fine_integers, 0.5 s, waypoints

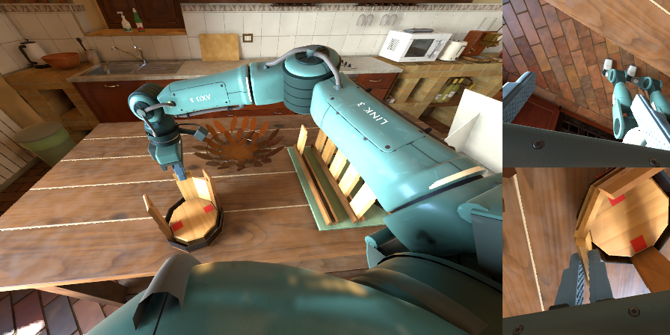R 483 38 157, 0 0 -100, -100 6 0, 8. L 341 430 378, 0 1 -100, 1 -100 -1, 110. Base. Head -21 45. Camera 105 -29 509, 66 -26 -70, -36 -93 0
48293,3846,15676,21537,-22846,-4,792,34086,42970,37819,-31363,-132,17,11000,0,0,0,-3671,7801

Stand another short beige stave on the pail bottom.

48301,3844,13302,21546,-22857,-9,28,34082,42940,37822,-31360,-130,19,11000,-5,-3,1,-3654,7800
